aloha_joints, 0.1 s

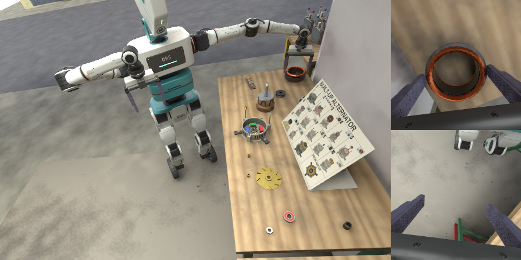R joints 119 46 -88 121 -61 98 -103, 332 -167 277, 0 0 -100, 0 100 0, 128. L joints 103 87 -124 33 -72 79 -96, 238 804 58, 0 0 -100, -65 -76 0, 128. Torso joints 396. Base. Camera 1207 -165 887, -69 15 -71, 37 92 -16
[1.798, 1.513, -2.171, 0.582, -1.250, 1.381, -1.670, 1.00, 2.074, 0.810, -1.542, 2.114, -1.066, 1.718, -1.794, 1.00, 0.396, 0.000, 0.000, 0.000]

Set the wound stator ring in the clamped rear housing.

[1.800, 1.515, -2.170, 0.586, -1.253, 1.381, -1.668, 0.69, 2.074, 0.810, -1.542, 2.114, -1.066, 1.719, -1.794, 1.00, 0.396, 0.000, 0.000, 0.000]
